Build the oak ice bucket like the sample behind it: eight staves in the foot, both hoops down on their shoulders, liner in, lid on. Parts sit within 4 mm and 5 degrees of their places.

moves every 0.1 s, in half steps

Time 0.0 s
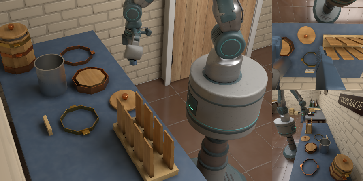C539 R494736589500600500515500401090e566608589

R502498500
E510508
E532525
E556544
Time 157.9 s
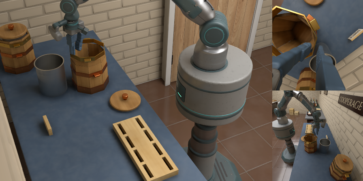C539 R423749631493600501435496424020e509637621

R505462472501512526500
R507472466500514533500
R511480463497516537500
R515486462495518539500
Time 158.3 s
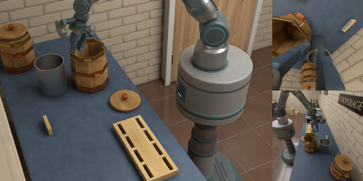C539 R424744625473596502430482431023e520627617

R517488465494518538500
R517490468492518540500
R519492472491518540500
R518494475489516539500
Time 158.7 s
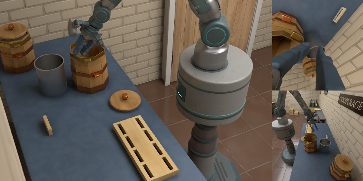C539 R428743618444583502431455443023e530620614

R515494475485514537500
R514496480485516538500
R514496481482514536500
R512498484482512536500
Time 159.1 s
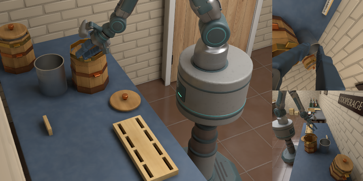C539 R430742614424565501441431457023e531619612

R511500483480508535500
R510502483480506535500
R509504482478504535500
R511504483475504533500
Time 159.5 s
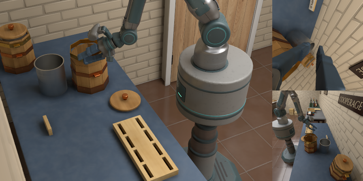C539 R432743610410544496459413472023e524624612

R513508488473502532500
R516510491474502531500
R516518499476502531500
R515522508478500528500
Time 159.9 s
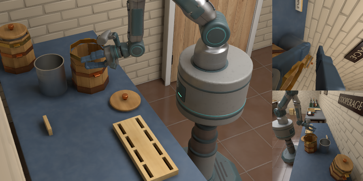C539 R435747609403522492479403490023e510635613

R517530518481500526500
R516530526486500522500
R515528524492500518500
R512524521494500513500
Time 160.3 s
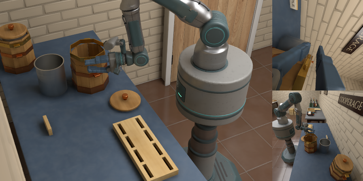C539 R439753614401507490493400499023e498652619

R507516514498500507500
R505508509499500504500
R503502503
hold
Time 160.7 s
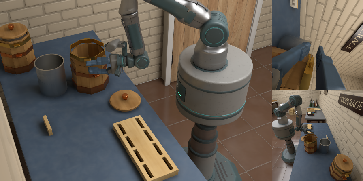C539 R439755616401504490496400500023e494658622

R502498499
hold
R502498499
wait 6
R502496506499500503500
R500496513499500504500
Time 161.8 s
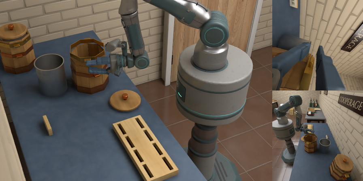C539 R439755616401503490497400500023e494658623

R499498520499500504500
R497498522499500504500
R498500524499500504500
R497500522
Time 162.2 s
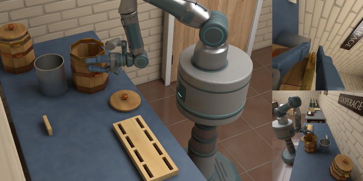C539 R438756621400500490500400500023e494660628

R498500518
R500500513
R503500508
R501500504
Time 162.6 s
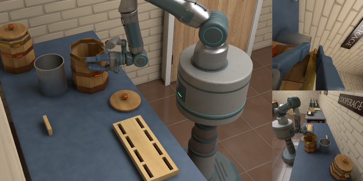C539 R438756624400500490500400500023e494661632

hold
R502498499
R502498499500502500477
hold
R502498499500500500500
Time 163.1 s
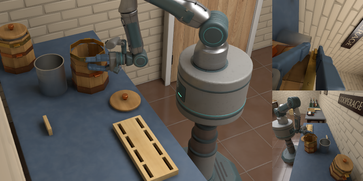C539 R438756624400500491500400500019e494661631

R502498499
hold
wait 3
R502494499
R502492499
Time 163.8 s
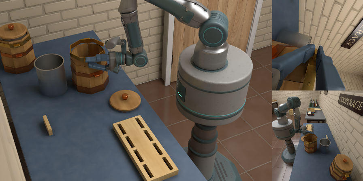C539 R438756624400500491500400501009e494661632

R504486499
R503482497
R501480497
R501482497
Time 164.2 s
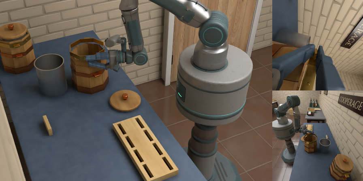C539 R438753624400501491499400501009e496658631

R502484499
R502486499
hold
R504496499504500500500
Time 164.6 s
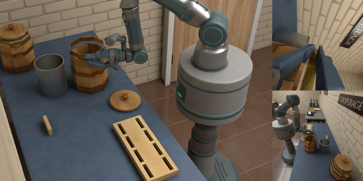C539 R438752624400500491500400501009e497656631

hold
R504496499503500501500
hold
R506496498503494501500
R512496498503488501500
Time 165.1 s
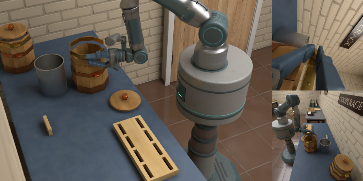C539 R438752624401500489500400500009e497656632

R520496502503480501500
R527496504501474502500
R531494506499470502500
R532494505498468502500
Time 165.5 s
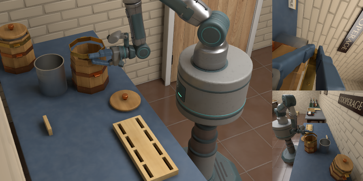C539 R443751625404499472500400502010e501657644

R530494507500470502500
R525496508500476502500
R518494503500484502500
R510496500500492502500
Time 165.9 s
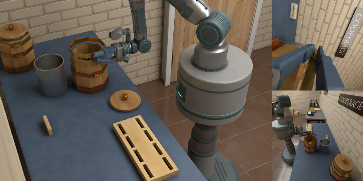C539 R447751627411498455500400504010e505657655

R504496500502496502500
hold
R502494498502500502500
R504494498
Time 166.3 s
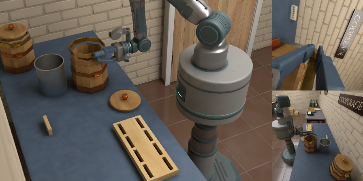C539 R448751627411498454501400504010e506657656

hold
hold
hold
hold
R500500500
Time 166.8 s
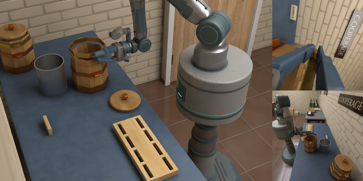C539 R448751627411498454501400504010e506657656

R500504500500500504500
R502510500
R502512498
R502510496
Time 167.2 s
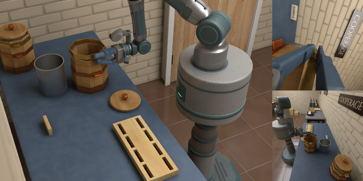C539 R448753627411496454502400505010e504661657

R502508496
R502512496504500500500
R502516496506500500500
R502520496508500502500
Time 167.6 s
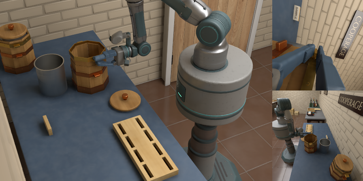C539 R448757626411497454502400502010e503663657

R502524498508500502500
R502524498
R502520498506500500500
R502514498
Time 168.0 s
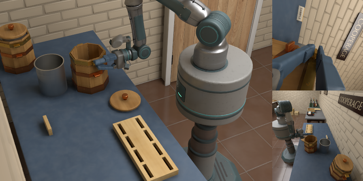C539 R448762626411499454502400499010e501668658

R502510498
R502506498
R502502498502500502500
hold
